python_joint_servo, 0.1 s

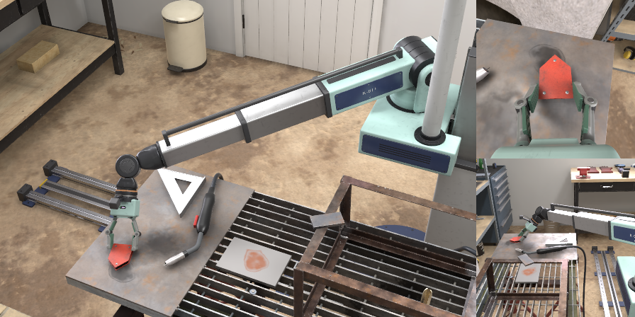R joints -43 80 232 225 45 -66 101, 662 768 825, -23 67 -71, 95 31 -1, 60. Torso joints 653. Camera -246 1761 2235, 35 -68 -65, -90 -44 -4
arm.servo_j([-0.748, 1.400, 0.232, 0.225, 0.783, -1.153, 1.762])
arm.gripper.move(0.060)
torso.move(0.653)

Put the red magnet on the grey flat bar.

arm.servo_j([-0.746, 1.410, 0.231, 0.224, 0.796, -1.149, 1.763])
arm.gripper.move(0.046)
